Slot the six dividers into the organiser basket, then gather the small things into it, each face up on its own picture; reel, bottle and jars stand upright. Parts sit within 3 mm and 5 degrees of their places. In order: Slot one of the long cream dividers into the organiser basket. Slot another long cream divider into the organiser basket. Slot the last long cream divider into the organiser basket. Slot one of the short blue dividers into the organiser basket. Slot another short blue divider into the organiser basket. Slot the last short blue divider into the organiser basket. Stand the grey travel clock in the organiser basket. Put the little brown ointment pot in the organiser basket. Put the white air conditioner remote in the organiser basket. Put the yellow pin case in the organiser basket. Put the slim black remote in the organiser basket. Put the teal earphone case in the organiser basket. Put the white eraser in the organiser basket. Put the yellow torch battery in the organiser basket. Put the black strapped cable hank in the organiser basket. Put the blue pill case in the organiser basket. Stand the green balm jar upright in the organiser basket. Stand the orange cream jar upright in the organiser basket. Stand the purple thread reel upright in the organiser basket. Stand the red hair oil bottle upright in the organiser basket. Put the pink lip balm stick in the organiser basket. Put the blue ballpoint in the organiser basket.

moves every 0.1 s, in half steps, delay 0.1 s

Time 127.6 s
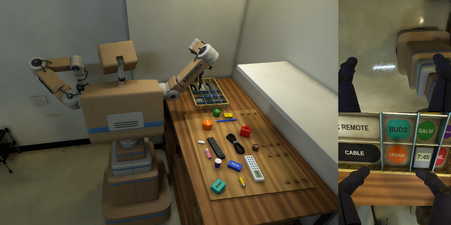C537 R552692590500600502513502401077t500450646i500543647e552615532 L357715566500600500598500518126t500575646i500426647e311639539

Rt500508500i500496500 B499500500
Rt500508500 B494501500
Rt500501500i500493499 B485503500
Rt500501500i500499500 B476504500
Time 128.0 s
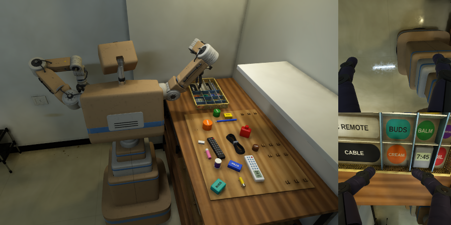C537 R552692589500600502513502401063t500458646i500538647e552615531 L357715565500600500598500518126t500575646i500426647e311639538

Rt500502500 B468505500
B459507500
Rt500503500 B452508501
B447509501
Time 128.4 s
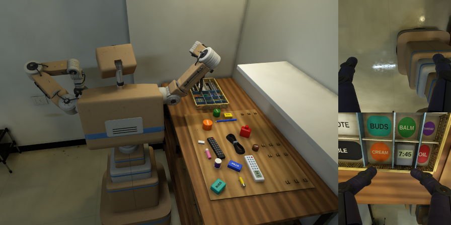C537 R552692575499600502513502401057t500462646i500536647e552615516 L357715551500600500598500518126t500575646i500426647e311639524

B441510500
B436510500
B434511500
B434511500
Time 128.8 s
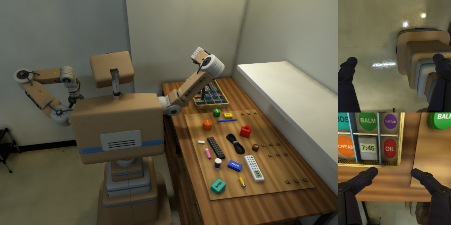C537 R552692549500600502513502401056t500463646i500536647e553615491 L357715525500600500598500518126t500575646i500426647e312639498

B432511501
B433511501
B437511500
B441510500
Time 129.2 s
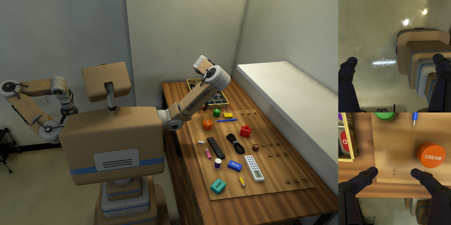C537 R553692519499600502513502401056t500463646i500536647e553615461 L358715494500600500598500519126t500575646i500426647e312639468

B446509500
B453508500
B459507501
B467505501
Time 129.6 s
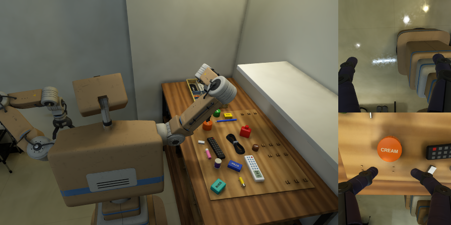C537 R553692495500600502513502401056t500463646i500536647e554615437 L358715470500600500598500519126t500575646i500426647e313639444

B475504500
B484503500
B493501500
hold
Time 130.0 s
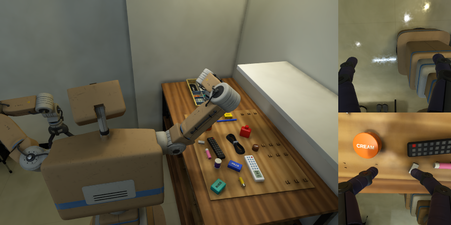C537 R553692483500600502513502401056t500463646i500536647e554615426 L358715458500600500598500519126t500575646i500426647e313639432

hold
hold
hold
R513496494501500496500
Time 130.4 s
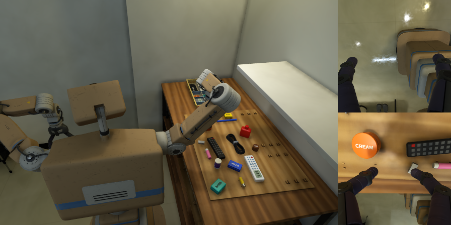C537 R553692483499600502513502401056t500463646i500536647e554615425 L358715458500600500598500519126t500575646i500426647e313639431

R532496491501500492500
R557494486502500486500
R578494481502500478500
R598494476502500474500
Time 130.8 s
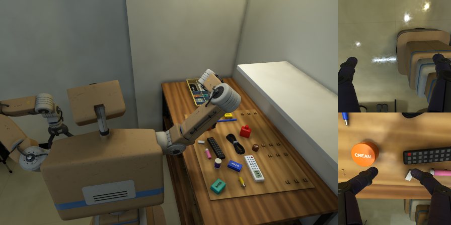C537 R561692482505600503513502401056t500463646i500536647e554615424 L358715458500600500598500519126t500575646i500426647e313639431

R609494470503500472500
R612496463504498468500
R608500454502498468500
R605504445502500468500
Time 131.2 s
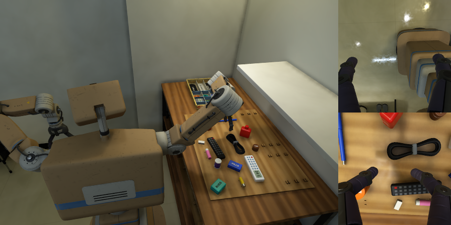C537 R584692476524597506514502401056t500463646i500536647e554615419 L358715458500600500598500519126t500575646i500426647e313639431

R595508442504500468500
R583512441503500472500e523532451
R570516447502500476500e526536456
R556524457501500480500
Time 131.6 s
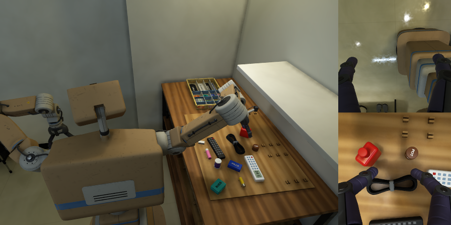C537 R606694465544589508515501401056t500463646i500536647e558620409 L358715458500600500598500519126t500575646i500426647e313639431

R543530465501500484500
R528534477500500488500
R517536485499500492500
R508532491
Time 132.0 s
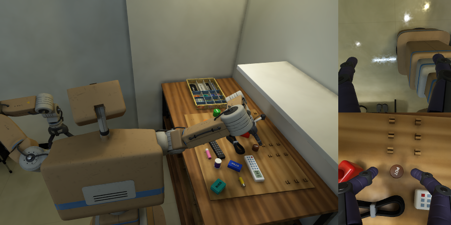C537 R617700458554584509515501401056t500463646i500536647e562625403 L358715458500600500598500519126t500575646i500426647e313639431

R501524496
R498512498
R498502498
hold
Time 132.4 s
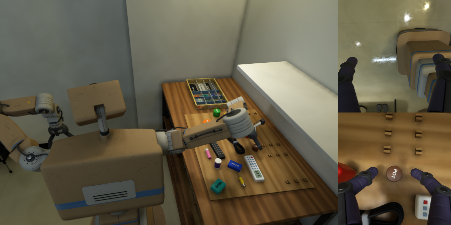C537 R618706457556583509515500401056t500463646i500536647e564628403 L358715458500600500598500519126t500575646i500426647e313639431

hold
hold
hold
R499496496
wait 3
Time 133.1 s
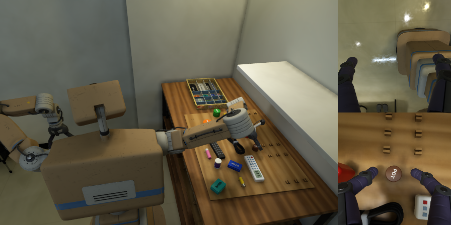C537 R618706457556583509515500401056t500463646i500536647e564628403 L358715458500600500598500519126t500575646i500426647e313639431

R498510500t500505500i500495500
R498524502500498498500
R498522502t500505500i500495500
R498514498t500505500i500494500
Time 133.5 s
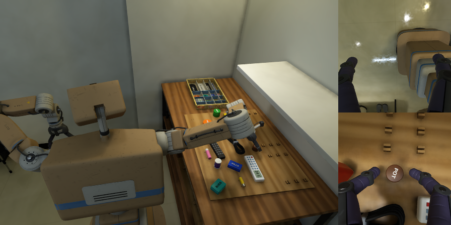C537 R618710457556582509516500401049t500467646i500532647e565629404 L358715458500600500598500519126t500575646i500426647e313639431

R498506498t500505500i500494500
Rt500506500i500494500
Rt500506500i500494500
R498496498t500506500i500494500
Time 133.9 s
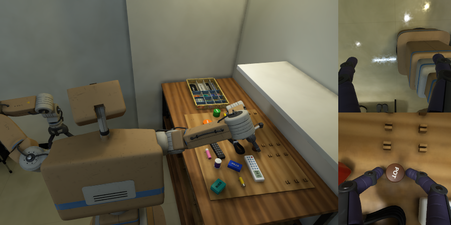C537 R618712457556582509516500401036t500473646i500526647e565630404 L358715458500600500598500519126t500575646i500426647e313639431

Rt500506500i500494500
Rt500501500i500498500
Rt500504499i500494498
Rt500507497i500488496
R498494498t500510497i500486495
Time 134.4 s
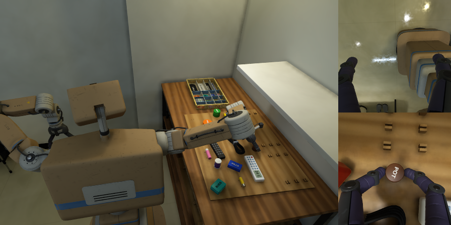C537 R618712457556582509516500401030t500477647i500523648e565630404 L358715458500600500598500519126t500575646i500426647e313639431

R498476498t500509497
R496454499t500510497i500486495
R493442505498496498500
R488438512496492497500
